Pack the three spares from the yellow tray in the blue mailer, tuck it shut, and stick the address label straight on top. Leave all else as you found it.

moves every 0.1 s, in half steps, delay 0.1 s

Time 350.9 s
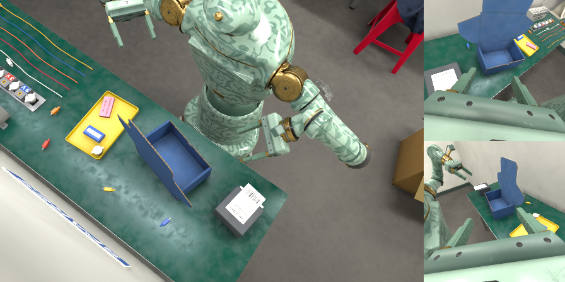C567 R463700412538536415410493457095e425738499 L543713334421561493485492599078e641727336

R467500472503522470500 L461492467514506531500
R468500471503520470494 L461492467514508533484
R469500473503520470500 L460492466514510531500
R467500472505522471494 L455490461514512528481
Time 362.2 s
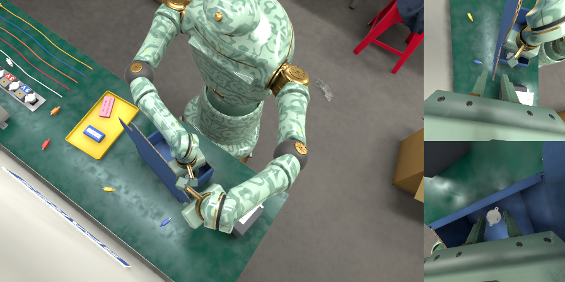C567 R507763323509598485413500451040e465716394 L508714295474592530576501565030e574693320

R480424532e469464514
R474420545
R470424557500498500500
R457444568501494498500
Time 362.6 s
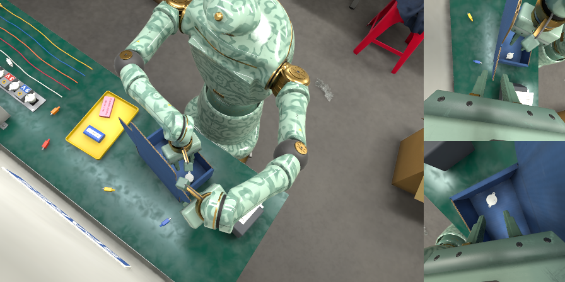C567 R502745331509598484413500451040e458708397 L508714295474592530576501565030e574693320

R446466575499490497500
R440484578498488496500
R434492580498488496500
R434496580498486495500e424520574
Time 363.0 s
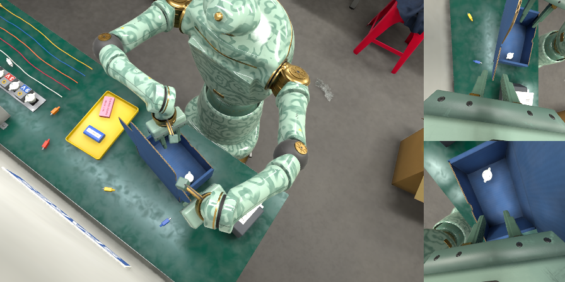C567 R490739348512598482417500444040e441704409 L508714295474592530576501565030e574693320

R434498580498486495500e431522578
R434498580498486496500e437518584
R433498577498486496500
R427500569498484496500
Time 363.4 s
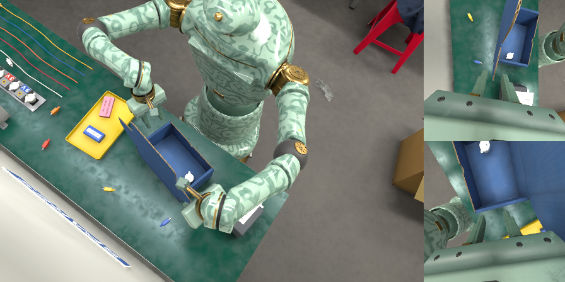C567 R477738363516597481422501437040e426709427 L508714295474592530576501565030e574693320

R418502559498484495503
R410508541497484494500
R405510522496484495504
R402514502496484495500
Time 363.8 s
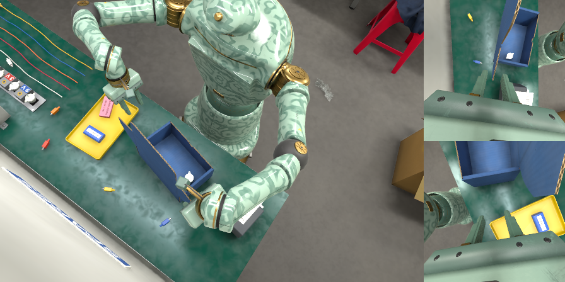C567 R457739376523595480432501427047e417712447 L508714295474592530576501565030e574693320

R407516486498484496504
R407518473498486496500
R408520464496486495503
R414520461495488497500
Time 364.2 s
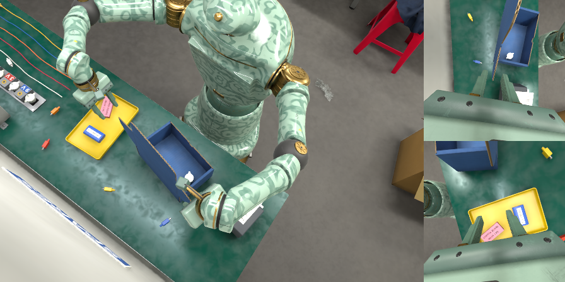C567 R436743373529594480441501420054e416713453 L508714295474592530576501565030e574693320

R424516464497490498500
R442512472498492499500
R462508481497494501500
R483502490
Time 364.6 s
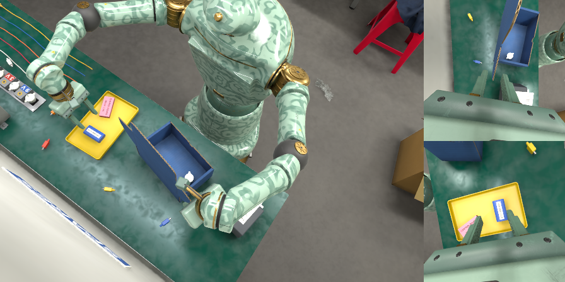C567 R420746366533592480447501415054e417712447 L508714295474592530576501565030e574693320

hold
hold
R502500501500500500500
hold
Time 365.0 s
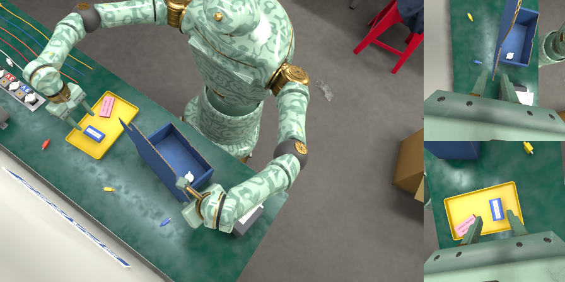C567 R419746366533592480448500415054e418712445 L508714295474592530576501565030e574693320

hold
hold
R506514497
R511534493
R515552490
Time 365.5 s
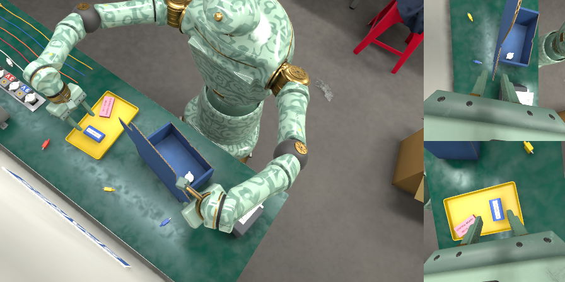C567 R419748365533592480448500415054e418712445 L508714295474592530576501565030e574693320

R517562491
R513554494
R506542497
R503534499
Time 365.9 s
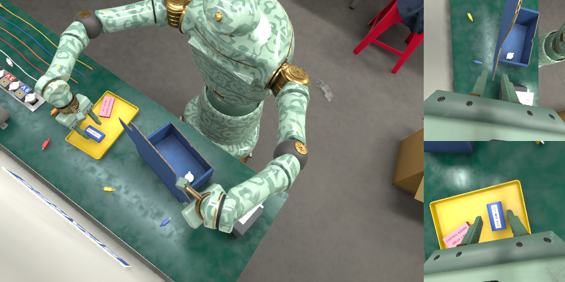C567 R422760363533592480448500415054e418719444 L508714295474592530576501565030e574693320

R502528501
R502516501
hold
hold
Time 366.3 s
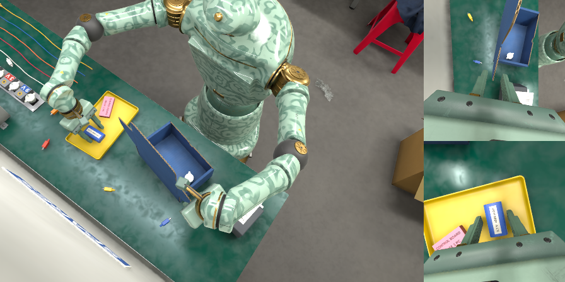C567 R423767363533592480448500415054e418722445 L508714295474592530576501565030e574693320

R499498502500500500497
hold
R502498501500500500497
hold
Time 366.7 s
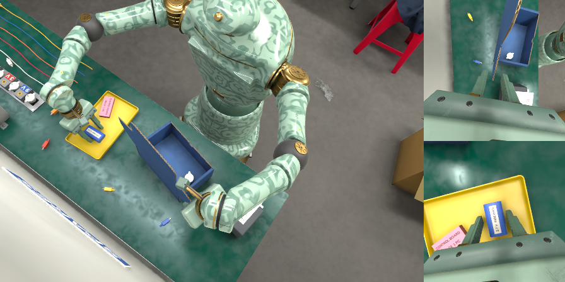C567 R422767363533592480448500415048e418722445 L508714295474592530576501565030e574693320

R502498501500500500497
hold
R499498502500500500497
hold
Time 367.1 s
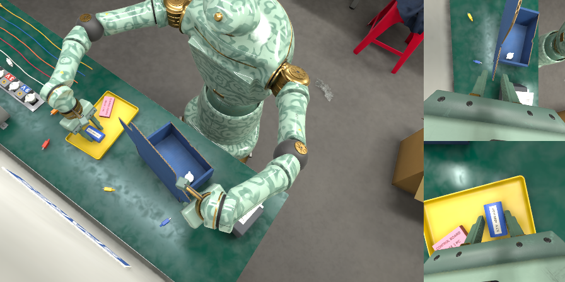C567 R423767363533592480448500415042e418722445 L508714295474592530576501565030e574693320

R502498501500500500497
hold
R502498501500500500497
hold
R500498500499500502497
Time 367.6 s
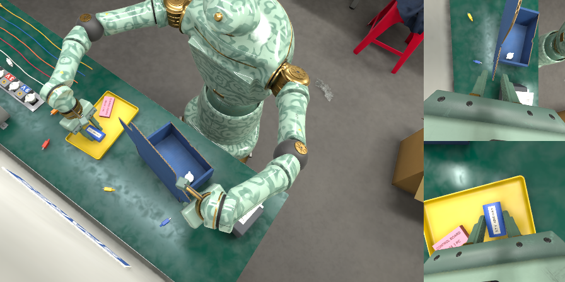C567 R423767363533592480448501415038e418722445 L508714295474592530576501565030e574693320

hold
hold
R501480503
R503460502500504500500
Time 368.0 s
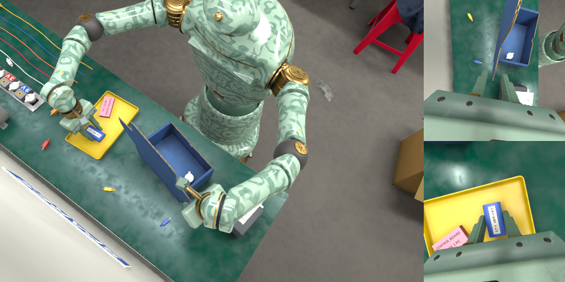C567 R422766363533592480448500415038e418722445 L508714295474592530576501565030e574693320

R515444506500512500500
R526436510500522500500
R536436514500530500500
R542440515500536500500
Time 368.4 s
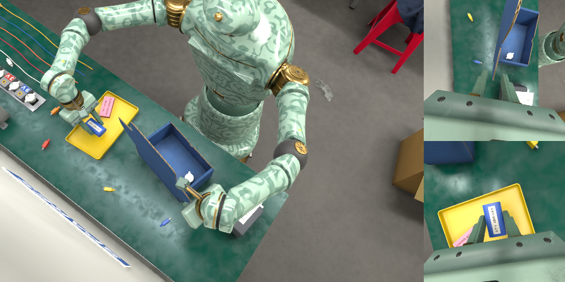C567 R425756364530592477440500420038e417718447 L508714295474592530576501565030e574693320

R544444516500538500500
R547448518500538500500
R552456518498536499500
R555464520498536499500e499500506
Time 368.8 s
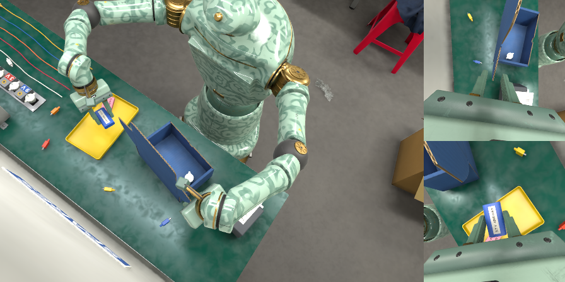C567 R437742367521592468418499443038e416715452 L508714295474592530576501565030e574693320

R562476524501538498500
R567486524501538498500
R568490522500538500500
R568492518500538500500
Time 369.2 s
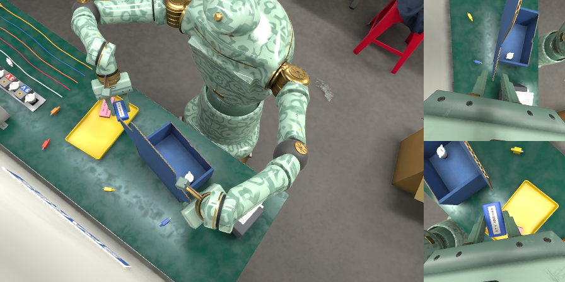C567 R449738371513592464406500465038e416715453 L508714295474592530576501565030e574693320

R566494505500538500500
R561496493500538500500
R557498480501538498500
R555500467499536497500
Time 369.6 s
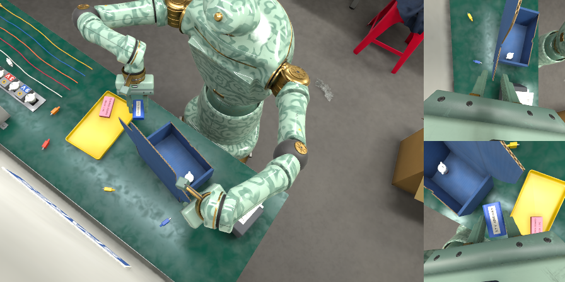C567 R465737371500592462400499498038e418712444 L508714295474592530576501565030e574693320

R552500453498536499500
R549500445500538500500
R547500442500538500500
R545500441500538500500
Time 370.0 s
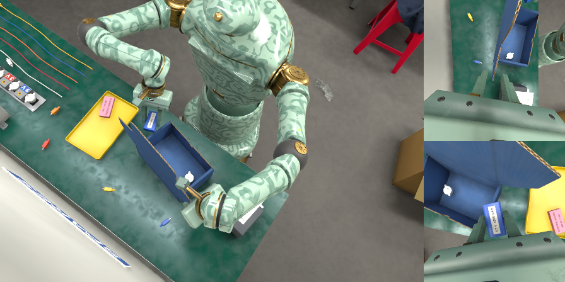C567 R476737360490593463404500526038e426708426 L508714295474592530576501565030e574693320

R547502442500538500500
R548502440497536501500e567472439
R548500440497536501500e572462446
R547500442500538500500e577468449
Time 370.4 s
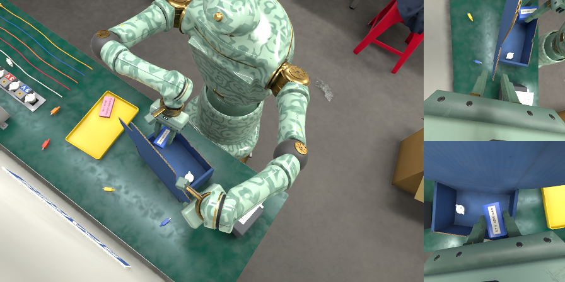C567 R485738348481592467413500550038e440703411 L508714295474592530576501565030e574693320

R544508442500536500500e580484451
R538522446498532499500e574494459
R521550459498522499500
R503578474498510499500e517540482
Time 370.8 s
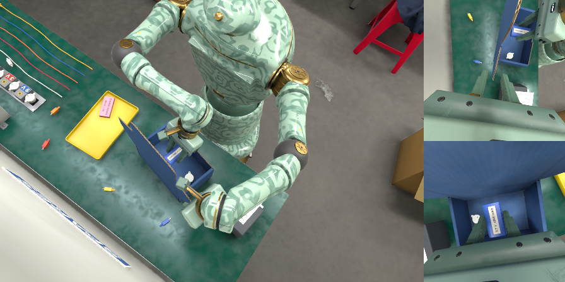C567 R495742334472592474432499573038e458698399 L508714295474592530576501565030e574693320

R494586485e500540491
R494576494
R497558501
R499542502500500500500
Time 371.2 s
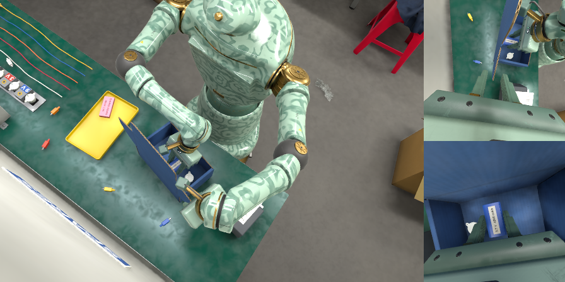C567 R494760331471592475434500575038e460707397 L508714295474592530576501565030e574693320

R501534503
R501526503500500500508
R499514502
hold
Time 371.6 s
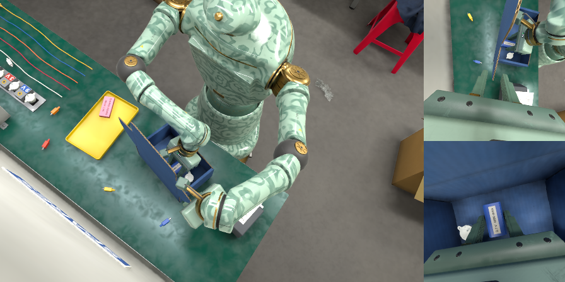C567 R494767331471592475434500575046e459712396 L508714295474592530576501565030e574693320

R502498501
R502498501
hold
hold
R499480502
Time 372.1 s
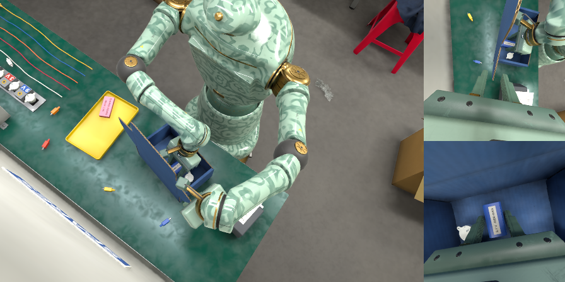C567 R494767331471592475434500575046e459712396 L508714295474592530576501565030e574693320

R500458500
R503434502
R504416505
R505406512
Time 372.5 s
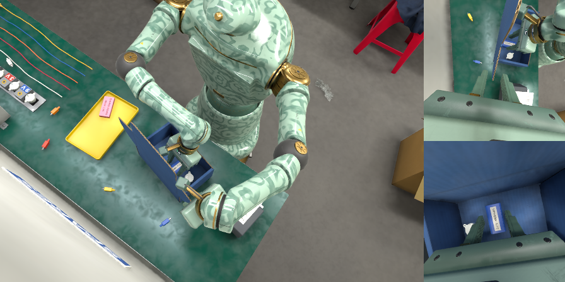C567 R494759331471592475434500575046e460707397 L508714295474592530576501565030e574693320

R501408523500496500500
R478434543500490500500
R452462560500484500500
R435482569502480501500
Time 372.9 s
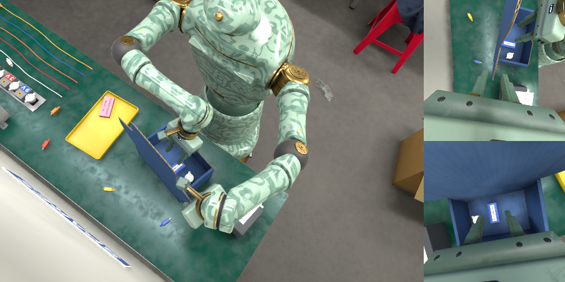C567 R493740336472592473431500573046e456695401 L508714295474592530576501565030e574693320

R434492573502478501500e412506565
R433498574503478499500
R432500576503478499500
R430500575503478499500
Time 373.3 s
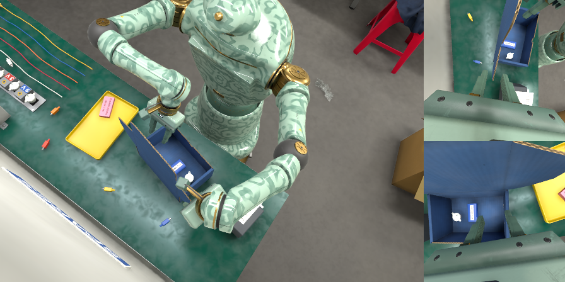C567 R479738352477592469420500560046e437695416 L508714295474592530576501565030e574693320

R430502575503478499500
R429504572502478501500
R426506570502478501500
R424510565503478499500
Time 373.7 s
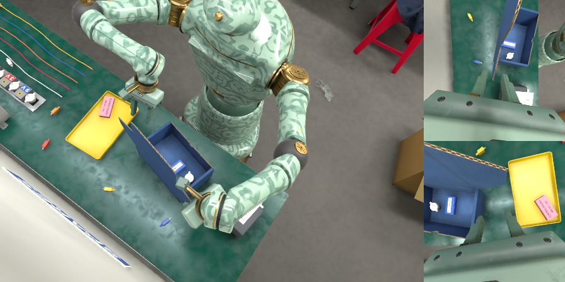C567 R463738369482592466411500546046e423698438 L508714295474592530576501565030e574693320

R423516562503478499500
R423518560503478499500
R420520556503478499503
R422524548502478501500
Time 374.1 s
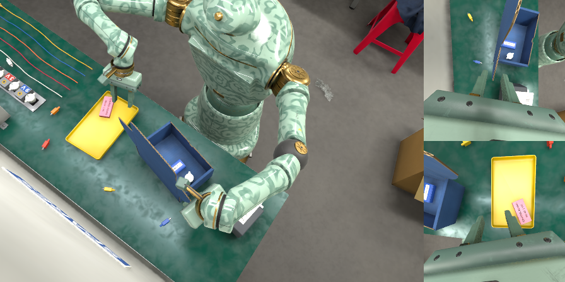C567 R446741383489593465405500530046e416704463 L508714295474592530576501565030e574693320

R428524542502480501500
R446518531500486500500
R466512520500492500500
R485506510
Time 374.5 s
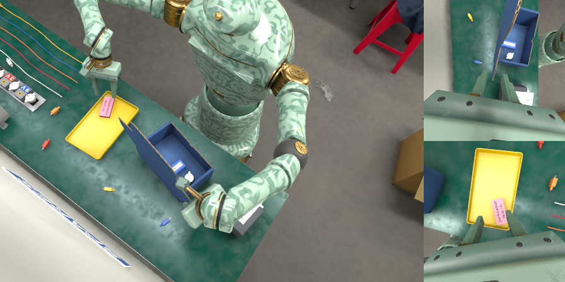C567 R431746392494593464401500516049e416710480 L508714295474592530576501565030e574693320

hold
hold
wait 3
R500498500500498500500
hold
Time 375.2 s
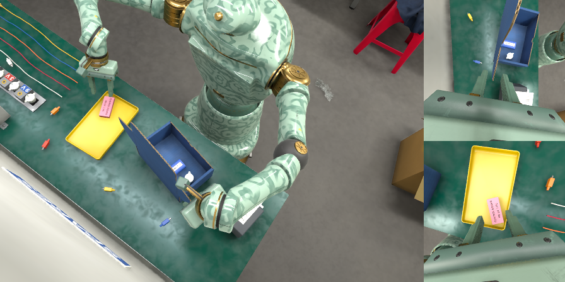C567 R429747393495593464401500514049e416710482 L508714295474592530576501565030e574693320

hold
hold
R502512497
R501528489
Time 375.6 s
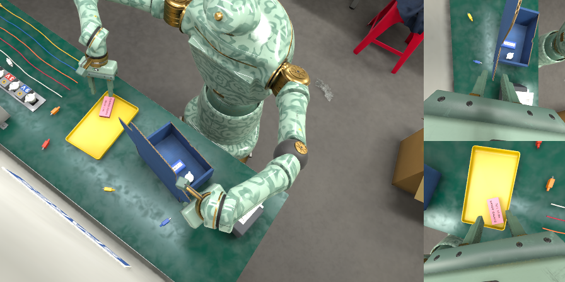C567 R429747393495593464401500513049e416710482 L508714295474592530576501565030e574693320

R500546484
R499554481500498500500
R502550485
R503542490
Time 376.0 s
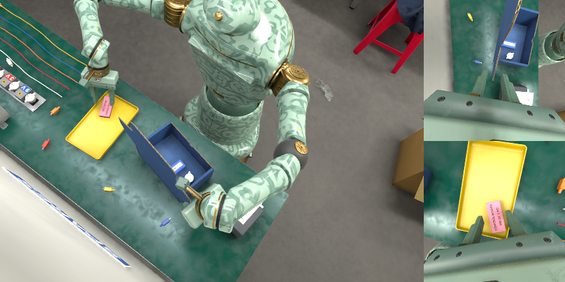C567 R429758389496593464401500513049e416714479 L508714295474592530576501565030e574693320

R502536497
R500526500
R500512500
R502504501
